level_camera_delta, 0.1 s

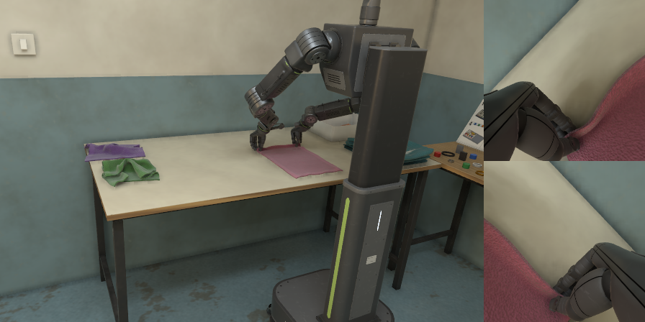R 313 644 1980, 2 100 -3, -44 3 90, 2, tips 12 27 105, 17 41 105, 4 43 106, -11 39 102, -23 40 92. L 123 645 1883, 1 100 -3, 45 -4 -89, 1, tips 12 -26 104, 17 -39 105, 3 -39 105, -11 -38 102, -23 -40 92. Base. Camera 658, 2 36 93, 100 -6 0

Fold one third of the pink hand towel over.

R501502500500500500498t504525491i500487494m501492496r500500501 L500502500500500500499t502478492i498512494m501506497r500499500l500500500 B500500500
